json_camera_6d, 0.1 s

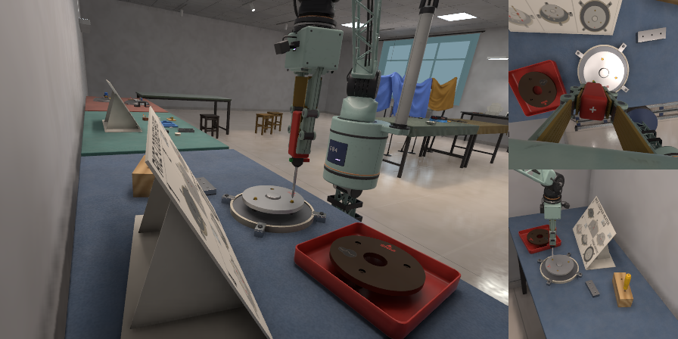R 111 -69 675, -8 95 30, -23 -31 92, 41. Camera 336, 8 -95 -30
{"arm": {"position": [0.111, -0.069, 0.675], "rotation": [-0.971, -0.004, -0.238, -0.225, -0.310, 0.924], "gripper": 0.041}}

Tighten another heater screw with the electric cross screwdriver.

{"arm": {"position": [0.111, -0.068, 0.676], "rotation": [-0.971, -0.003, -0.238, -0.225, -0.312, 0.923], "gripper": 0.029}}
